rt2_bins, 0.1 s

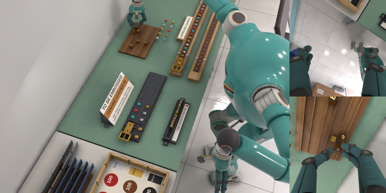R 547 -542 57, 4 -2 -100, 100 -4 4, 18, tips 0 -18 146, 12 16 146, -12 17 147. L 330 480 234, 0 0 -100, 0 -100 0, 126, tips 0 75 145, 12 -74 147, -12 -74 147. Base. Camera 634 978 1394, -5 -60 -80, -100 9 0

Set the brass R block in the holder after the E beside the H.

0 128 128 124 128 128 128 220 128 128 128 128 128 128 128 128 128 128 128 128 128 128 128 0 128 128 128 128 128 128 128 128 128 128 128 128
